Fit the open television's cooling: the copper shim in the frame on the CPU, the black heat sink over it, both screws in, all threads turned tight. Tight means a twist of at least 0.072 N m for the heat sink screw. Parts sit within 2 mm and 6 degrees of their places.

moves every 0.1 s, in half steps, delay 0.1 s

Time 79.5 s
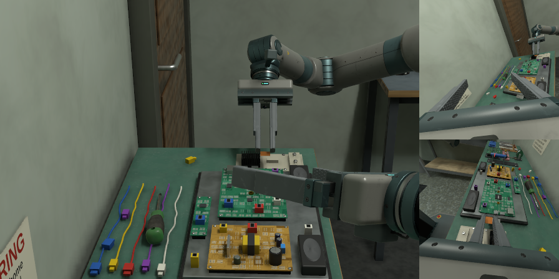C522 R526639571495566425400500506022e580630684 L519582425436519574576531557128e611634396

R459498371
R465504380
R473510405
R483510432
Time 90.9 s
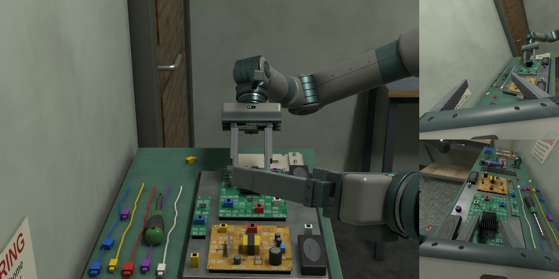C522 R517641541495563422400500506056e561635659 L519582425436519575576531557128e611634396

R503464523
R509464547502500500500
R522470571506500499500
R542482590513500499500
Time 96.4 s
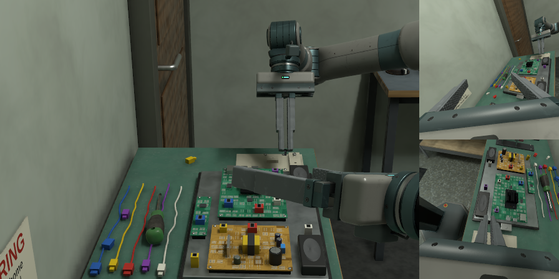C522 R537636565497582443400500506008e566620676 L519582425436519574576531557128e611634396

R425484391
R428488390
R434494389
R444502392
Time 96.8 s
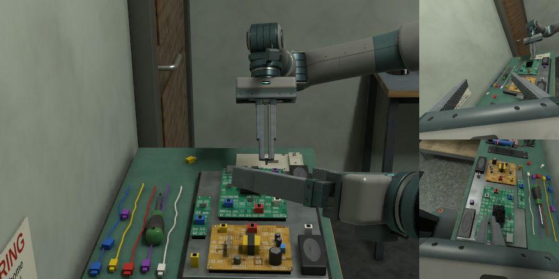C522 R524634547498582443400501505008e553618659 L519582425436519574576531557128e611634396

R458512412
R470522435
R484526465
R493524486
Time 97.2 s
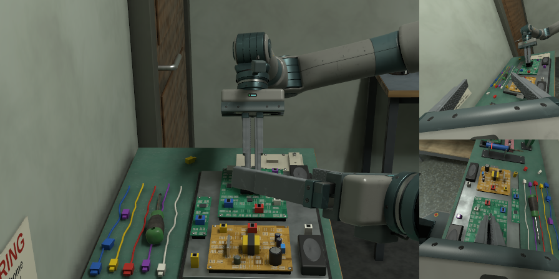C522 R517636533497582443400500506008e546617644 L519582425436519574576531557128e612634396

R499516498
hold
hold
hold
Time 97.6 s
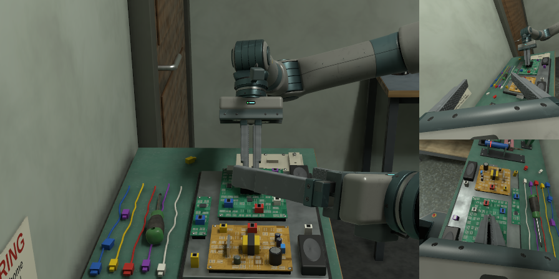C522 R517639532497582443400500506008e546619643 L519582425436519574576531557128e612634396

hold
hold
hold
hold
R501498502
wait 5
R503500503
R503504503
R503506503
R502508500
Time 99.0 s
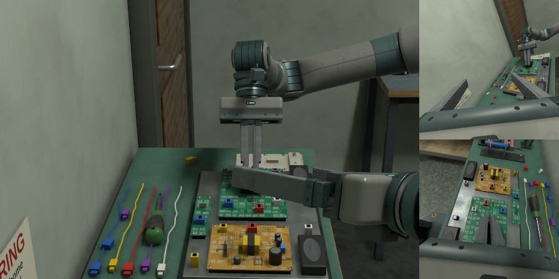C522 R517639532497582443400500506008e546619643 L519582425436519575576531557128e611634396

R502510500
R502510500
R501510502
R501510502
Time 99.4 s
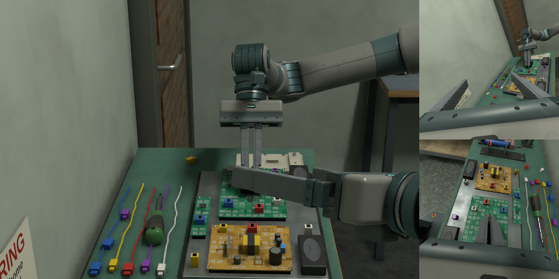C522 R517641532497582443400500506008e546621643 L519582425436519575576531557128e611634396

hold
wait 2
R501498502
hold
hold
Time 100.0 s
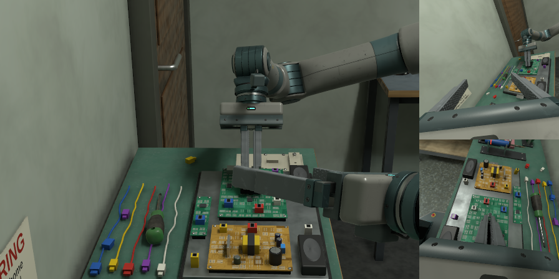C522 R517642532497582443400500506008e547621643 L519582425436519575576531557128e612634396

hold
R501498502500500500514
hold
hold
R502498500
